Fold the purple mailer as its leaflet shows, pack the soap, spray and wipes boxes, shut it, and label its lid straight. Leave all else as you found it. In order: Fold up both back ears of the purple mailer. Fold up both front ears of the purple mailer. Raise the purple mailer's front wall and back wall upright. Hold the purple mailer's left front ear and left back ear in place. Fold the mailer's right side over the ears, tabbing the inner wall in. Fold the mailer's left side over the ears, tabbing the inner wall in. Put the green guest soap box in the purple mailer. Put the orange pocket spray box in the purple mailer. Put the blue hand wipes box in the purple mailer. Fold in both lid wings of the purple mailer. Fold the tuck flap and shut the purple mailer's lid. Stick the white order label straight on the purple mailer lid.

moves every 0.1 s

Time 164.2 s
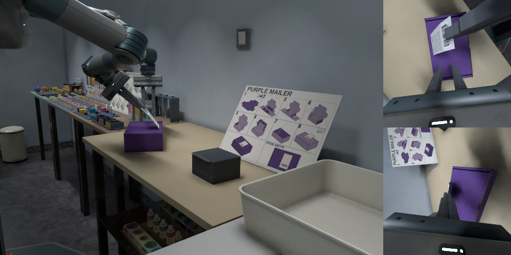C513 R447556587574567507434575494000e446491516 L449566609502598478401500490028e392457673

R487510497e498496511
R487511497e497497511
R488511497e496498511
R488513498e496498511
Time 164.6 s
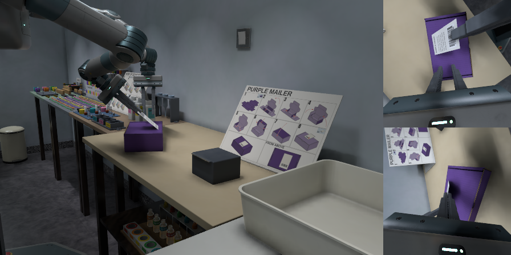C513 R443560586574567507434575494000e445490520 L449566609502598478401500490028e392457673

R488514498e495499511
R489515498e495500511 L499500498501500500500
R491516498e495500510 L500501493502500500500
R493516498e496499510 L501502485504500501500
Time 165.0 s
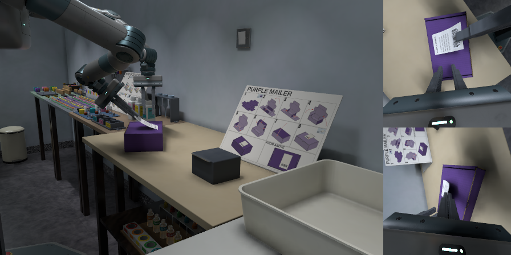C513 R439565586574567507434575494000e444490524 L449566609502598479401500490028e393457673

R494515498e496499510 L502505472508500501500
R496514498e497498509 L504507460512500501500
R497512498e497497509 L504510451514501501500
R498510498e498495509 L505512449515501501500
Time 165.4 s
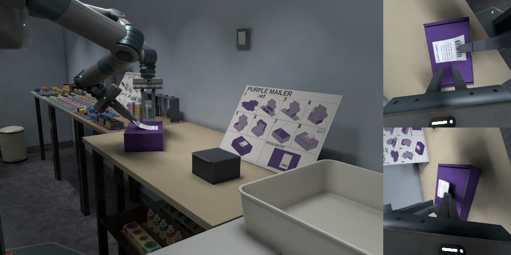C513 R438569586574567507434575494000e443490527 L450568601501599487401500490028e402457662

R499508499e499493509 L504517457511500501500
R499505499e499492509 L502522468507500500500
L501521482
L499517491
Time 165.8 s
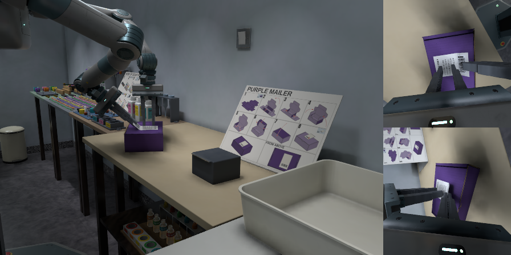C513 R438572586574567507434575494000e442488530 L452573588500600499400500490028e411461648

L499510497501500500500
hold
hold
hold
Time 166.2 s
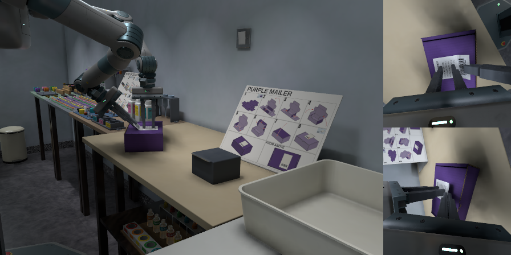C513 R438572586574567507433574493000e442487530 L451576587500600500400500490028e412462646

R499499499500500500514
hold
R498499499
hold
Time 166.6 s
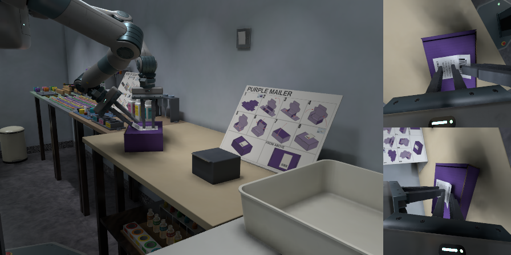C513 R438572586574567507433574493014e442488530 L451576587500600500400500490028e412462646

R499498499
R495494499
R490489497e500490509
R483482490e503482511
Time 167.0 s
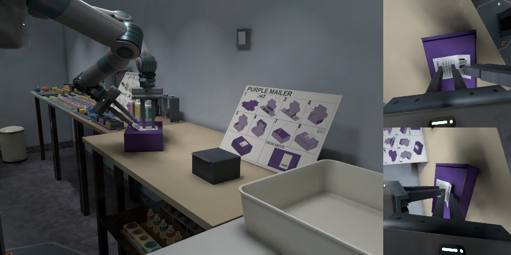C513 R436571586574567507433574493014e442487531 L451576587500600500400500490028e412462646

R478477480500500501500e506478508 L499501499
R477474467500500503500e510472504 L499497499
R479475456500501504500e514472496 L498491499
R484479457499501504500e513473496 L493482498
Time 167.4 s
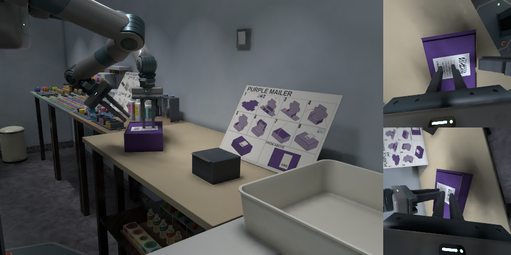C513 R430564578572569508432573493014e444479533 L451576587500600500400500490028e412462646

R488484465e509476500 L486475498e498481509
R492490479e505482502 L476479497e498483511
Re502489502 L470488497e497490511
L475502498e497501505
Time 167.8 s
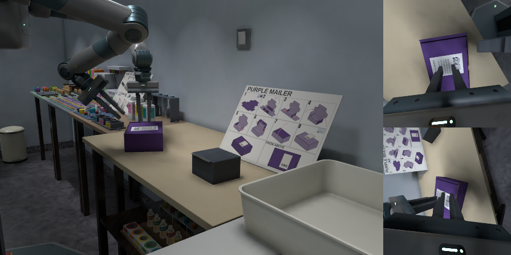C513 R427560569571570507430571493014e447473533 L446570586501600500400500490028e411457649

L484512498
L492517499
L496517498
L498514499
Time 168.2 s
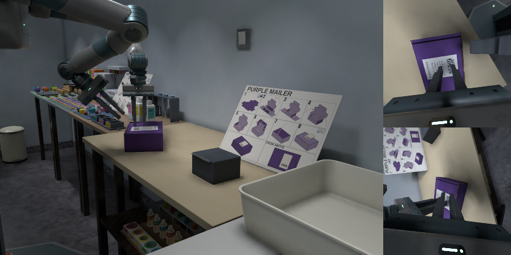C513 R427560569571570506430571493014e446473533 L442574586500600500400500490028e410459649

L499511499
hold
hold
L499498499
